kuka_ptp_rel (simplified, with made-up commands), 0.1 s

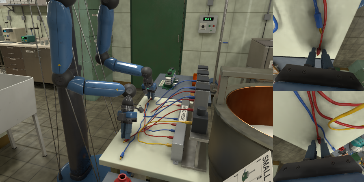R joints -24 -14 96 -24 -89 139, 333 -204 24, 7 -42 -90, 91 -34 23, 18. L joints 2 -18 100 -22 -78 82, 330 305 23, 7 37 -93, -98 17 0, 22. Torso joints 801. Base. Camera 639 -951 584, -29 88 -37, 95 32 0

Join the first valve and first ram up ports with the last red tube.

R: PTP_REL {A1 1.22, A2 1.48, A3 -1.29, A4 1.69, A5 -1.68, A6 -2.25}
R: GRIP(17.1)
L: PTP_REL {A1 0.03, A2 0.08, A3 -0.41, A4 -0.02, A5 0.31, A6 0.10}
